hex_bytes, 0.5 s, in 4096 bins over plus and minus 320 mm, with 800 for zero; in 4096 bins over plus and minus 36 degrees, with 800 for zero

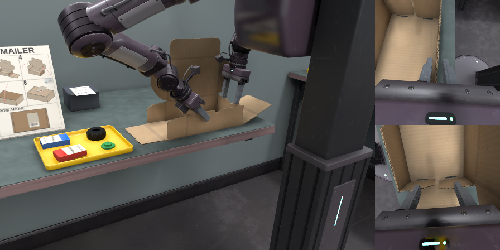R 184 361 1201, -13 99 -7, -51 -1 86, 69. L 75 381 1039, 60 71 36, 52 0 -85, 20. Base. Camera 447, 2 37 93, 100 -4 0

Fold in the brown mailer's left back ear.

8037FF8008008008005DB7547735DB8F9839453E9A800800800
